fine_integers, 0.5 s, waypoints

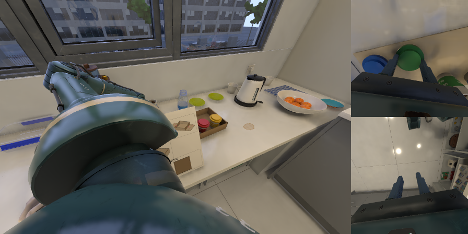R 379 -228 206, 1 0 -100, 0 100 0, 34. L 168 642 30, 1 -1 -100, 53 85 0, 57. Base. Head 60 40. Camera 71 73 561, 38 66 -64, 87 -50 0
37851,-22803,20552,-29,31346,-10,3394,16761,64245,2961,8653,30063,-54,5689,0,0,0,10510,6992

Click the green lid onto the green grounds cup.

37860,-22767,20566,-31,31348,-18,3394,16642,64216,6020,8655,30061,-76,5055,7,-5,0,10507,6992
